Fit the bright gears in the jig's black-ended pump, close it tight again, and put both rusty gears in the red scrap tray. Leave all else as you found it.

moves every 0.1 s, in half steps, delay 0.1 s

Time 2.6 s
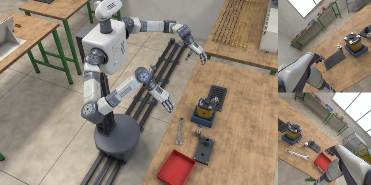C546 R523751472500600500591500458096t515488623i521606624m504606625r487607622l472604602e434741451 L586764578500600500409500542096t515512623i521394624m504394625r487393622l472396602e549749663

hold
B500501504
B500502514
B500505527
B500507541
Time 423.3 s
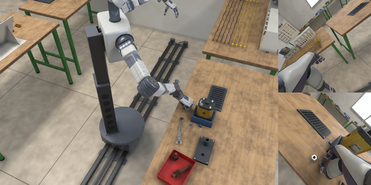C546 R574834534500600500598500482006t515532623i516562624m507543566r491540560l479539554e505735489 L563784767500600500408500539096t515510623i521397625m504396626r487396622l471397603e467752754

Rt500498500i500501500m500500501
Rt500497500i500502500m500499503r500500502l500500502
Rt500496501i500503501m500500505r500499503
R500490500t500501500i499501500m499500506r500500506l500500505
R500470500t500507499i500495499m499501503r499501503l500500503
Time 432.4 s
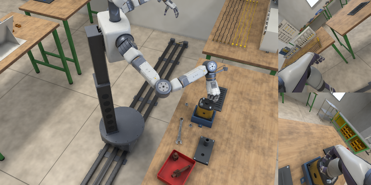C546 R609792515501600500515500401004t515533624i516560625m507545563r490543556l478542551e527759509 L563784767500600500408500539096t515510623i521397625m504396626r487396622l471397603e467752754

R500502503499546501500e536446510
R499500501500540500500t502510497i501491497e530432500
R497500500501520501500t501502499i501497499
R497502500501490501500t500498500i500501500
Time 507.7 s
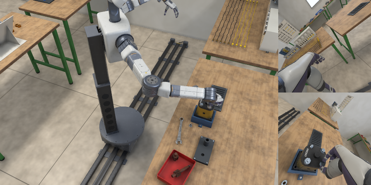C546 R603792502499600499574501567003t515534623i516560625m507544568r491540561l479540555e510734491 L563784767500600500408500539096t515510623i521397625m504396626r487396622l471397603e467752754

R499500499500584497500
R499500499500578497500i502486495m500500497r499501498l500501498
R497500500499572499500
R499500499500570500500
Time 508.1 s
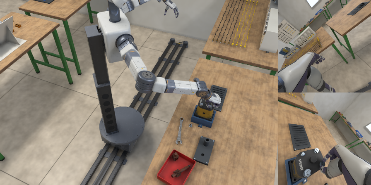C546 R603792502499600500598501518003t515534624i516560625m507544565r490541558l479540552e501723488 L563784767500600500408500539096t515510623i521397625m504396626r487396622l471397603e467752754

R499500499500574500500m500501498r500501499l500501499
R497500500499580499500
R497500500499584499500
R499500499499596499500r500501499
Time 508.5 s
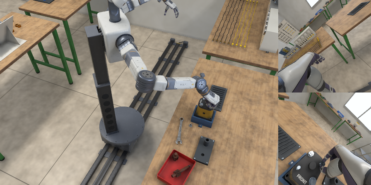C546 R603792502500600500594500467004t515534624i515561625m507545563r490541557l478541551e501723488 L563784767500600500408500539096t515510623i521397625m504396626r487396622l471397603e467752754

R500500500500612500500
R500500500497624500500e576602539
R500500500499628501500
R500500500499630501500
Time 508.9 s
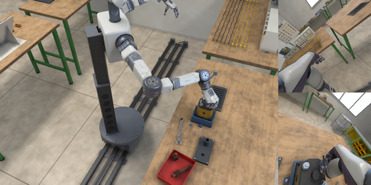C546 R603792502500600501555500417004t516533624i516560625m507545563r490542556l478541551e511737492 L563784767500600500408500539096t515510623i521397625m504396626r487396622l471397603e467752754

R499500501499628501500t501511496i502488496r500501500
R499500501497590503500t501505499i501495499e567536561
R499500501497534503500t501500500i500501500r500499500
R497500500499474501500t501497500i500502500r500499500
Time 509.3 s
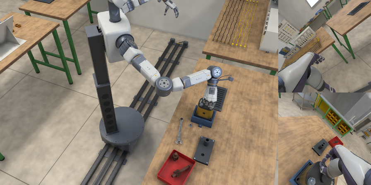C546 R603792502500600500477500403005t514532624i516560625m507545563r490543556l478541551e528750505 L563784767500600500408500539096t515510623i521397625m504396626r487396622l471397603e467752754

R497500500500432500500t501497500i499504500
R499500499500400500500
R500498497500384500500t500498500m500500501r500500501l500500501
R500498500501374501500m500499503r500499502
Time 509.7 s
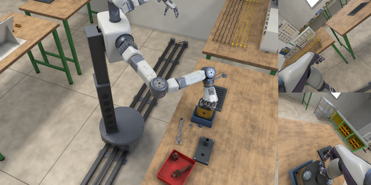C546 R603793502500600499516499401010t515529624i515564625m507545563r490542556l478541551e520746498 L563784767500600500408500539096t515510623i521397625m504396626r487396622l471397603e467752754

R499498501501374501500t500499500l500499501
R499498501501384499500m500498503r500499504l500500503
R500498500501400499500i500501500m500498504r500499504l501498505
R503498500501410499500m499500506l500499503
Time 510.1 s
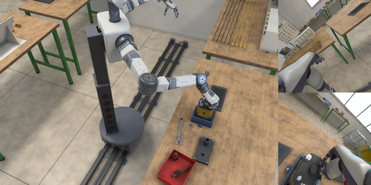C546 R602793502499600499588500452011t515528624i515565625m507542566r490540560l478541554e505728489 L563784767500600500408500539096t515510623i521397625m504396626r487396622l471397603e467752754

R504498499501416499500m499502505r500500502l500500502
R503498497501424499500m500501504r500500502l500500502
R502498496501428499500r500500502
R503498497501428499500m500500502r500500502l501499502
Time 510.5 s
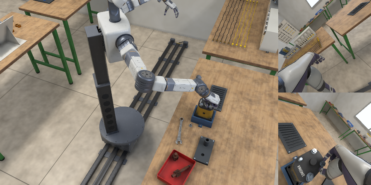C546 R603793502499600499600501505012t515528624i515566625m507543572r490540563l478540557e501722488 L563784767500600500408500539096t515510623i521397625m504396626r487396622l471397603e467752754

R503498500501424499500r500500502
R503500500501422499500l500500501
R501500501501418499500l500500501
R503500500500404500500
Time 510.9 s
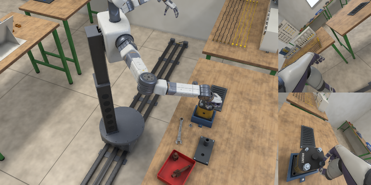C546 R603792502500600499588501548012t515528624i515566625m506543573r490540565l479539559e504727488 L563784767500600500408500539096t515510623i521397625m504396626r487396622l471397603e467752754

R501500501499388501500t500504500i500495500e597582552
R501502501499392501500
R501502501499414501500t500504500i500499500
R499502501500442503500t500504500
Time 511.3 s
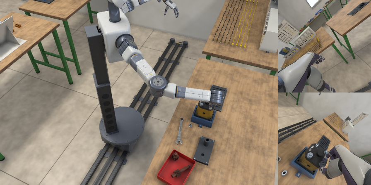C546 R603792502501600500531500595007t515531624i515563626m506543574r490540566l479539559e519741497 L563784767500600500408500539096t515510623i521397625m504396626r487396622l471397603e467752754

R496500501500464503500
R497498500499482501500t500504499i501493499
Rt501509497i502488497m500500497r500500498l500500498
Rt501513495i502485495r500500497l501500497
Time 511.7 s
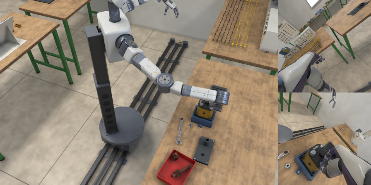C546 R603792502501600501508499600005t515532624i516561625m506543574r490540566l479539559e530743505 L563784767500600500408500539096t515510623i521397625m504396626r487396622l471397603e467752754

Ri502488496m500500497
Rt501514496i502487496m500500497r500500497l501501497
R499500499499502501500m500500497r500500497
R499500499500504500500m500500497l500500498
